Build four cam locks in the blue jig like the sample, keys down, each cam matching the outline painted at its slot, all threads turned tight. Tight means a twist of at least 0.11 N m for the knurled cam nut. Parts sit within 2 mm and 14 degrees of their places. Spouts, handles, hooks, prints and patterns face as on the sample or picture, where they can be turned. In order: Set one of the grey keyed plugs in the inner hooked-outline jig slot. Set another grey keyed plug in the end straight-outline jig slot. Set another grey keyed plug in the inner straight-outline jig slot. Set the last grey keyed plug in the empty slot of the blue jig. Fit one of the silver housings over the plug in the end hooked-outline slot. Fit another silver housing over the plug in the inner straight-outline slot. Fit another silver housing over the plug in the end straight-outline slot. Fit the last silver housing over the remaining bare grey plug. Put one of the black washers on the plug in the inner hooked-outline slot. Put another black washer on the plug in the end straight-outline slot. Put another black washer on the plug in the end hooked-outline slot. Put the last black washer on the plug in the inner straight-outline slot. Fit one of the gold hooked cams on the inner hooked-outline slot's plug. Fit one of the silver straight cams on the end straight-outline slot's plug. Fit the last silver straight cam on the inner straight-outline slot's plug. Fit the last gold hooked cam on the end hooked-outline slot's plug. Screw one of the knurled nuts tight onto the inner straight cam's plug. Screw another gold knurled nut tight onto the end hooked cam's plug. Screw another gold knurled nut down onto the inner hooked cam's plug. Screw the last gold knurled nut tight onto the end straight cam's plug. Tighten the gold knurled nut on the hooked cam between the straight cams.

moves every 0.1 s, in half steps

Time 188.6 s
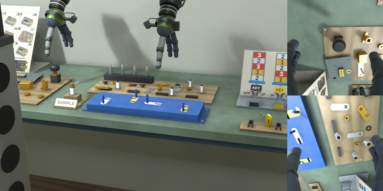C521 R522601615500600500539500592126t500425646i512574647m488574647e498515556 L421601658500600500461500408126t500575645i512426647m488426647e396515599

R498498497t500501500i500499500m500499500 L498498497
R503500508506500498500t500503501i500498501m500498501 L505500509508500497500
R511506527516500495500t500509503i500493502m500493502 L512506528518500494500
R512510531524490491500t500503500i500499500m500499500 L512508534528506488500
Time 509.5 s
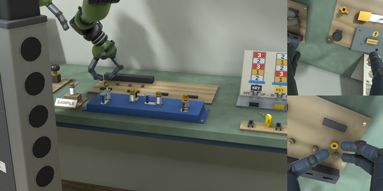C521 R466629641500600500401500485019t500481630i512517631m488517631e474533566 L412582654515599498402515510126t500575645i512426647m488426647e383530576

hold
hold
hold
R504506501500490500500
R506512502499482502500
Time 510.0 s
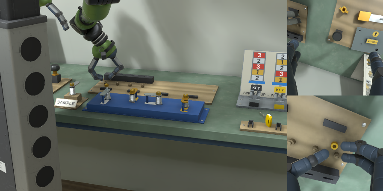C521 R466629641500600500401500485019t500481630i512517631m488517631e474534566 L412582654515599498402515510126t500575645i512426647m488426647e383530576

R506524502499482502500
R504530501
R502530501
R501526498
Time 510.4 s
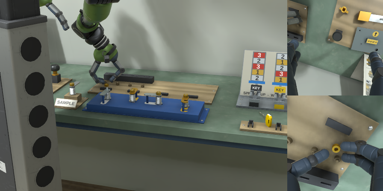C521 R467632642500600500403500477019t500481630i512517631m488517631e474533567 L412582654515599498402515510126t500575645i512426647m488426647e383530576

R499520497
R499514497
hold
R499504497
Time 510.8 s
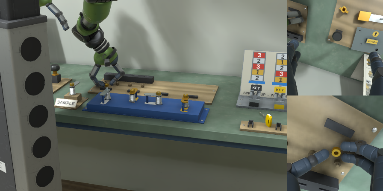C521 R467635642500600500403500476019t500481630i512517631m488517631e473532569 L412582654515599498402515510126t500575645i512426647m488426647e383530576

hold
Rt500505500i500495500m500495500
hold
Rt500505500i500495500m500494500
Rt500505500i500494499m500494499
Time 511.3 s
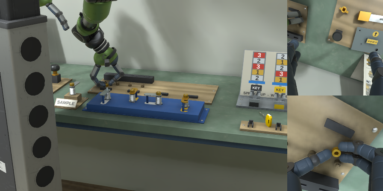C521 R467636642500600500403500477011t500485629i512514631m488514631e473532569 L412582654515599498402515510126t500575645i512426647m488426647e383530576

Ri500495500m500494500
Rt500499500i500495500m500500499
Rt500501499i500499499m500498498
Rt500503498i500499498m500497497
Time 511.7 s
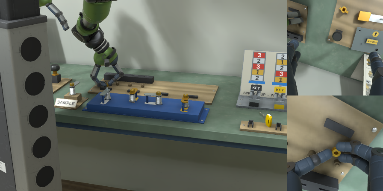C521 R467636642500600500403500477007t500486629i512510631m488512631e473532569 L412582654515599498402515510126t500575645i512426647m488426647e383530576

Rt500504498
hold
hold
R501488498
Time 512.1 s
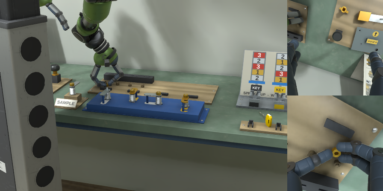C521 R467636642500600500403499476007t500487629i512511630m488512631e473532569 L412582654515599498402515510126t500575645i512426647m488426647e383530576

R501474496500498500500
R502456482501490503500
R504446465501478503500
R507446432499458504500
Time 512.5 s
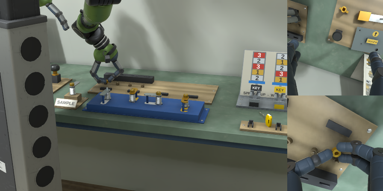C521 R467631640499600500404499472006t500488629i512511630m488512631e476535563 L412582654515599498402515510126t500575645i512426647m488426647e383530576

R511448404499440504500
R514452382498426503500
R515454373498418503500
R515456370498416503500
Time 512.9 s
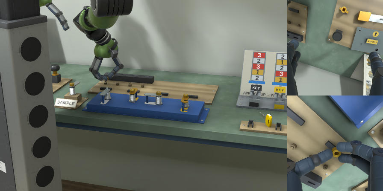C521 R469623624497600498419496442006t500488629i512511630m488512631e484538539 L412582654515599498402515510126t500575645i512426647m488426647e383530576

R515456370497414505500
R515458370495416504500
R515464377496418502500
R511486401499434502500
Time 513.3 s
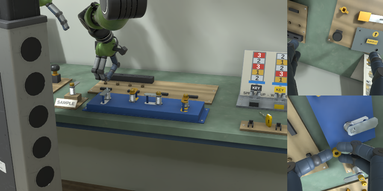C521 R471618607497600494448494415006t500488629i512511630m488512631e492535515 L412582654515599498402515510126t500575645i512426647m488426647e383530576

R508508431499454502500
R505516460499474502500
hold
R500506493
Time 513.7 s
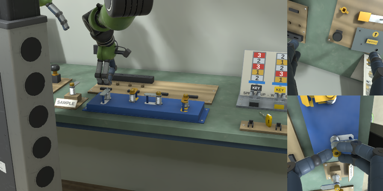C521 R472618596498600493471493405006t500488629i512511630m488512631e495532506 L412582654514599499402515510126t500575645i512426647m488426647e383530576

hold
hold
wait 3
R499500502
hold
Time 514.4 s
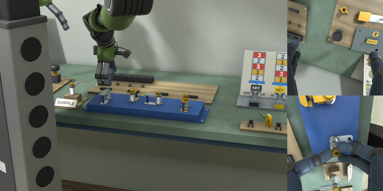C521 R472618595497600493472492404006t500488629i512511630m488512631e495531506 L412582654514599499402515510126t500575645i512426647m488426647e383530576

hold
hold
R499504502
R499510502
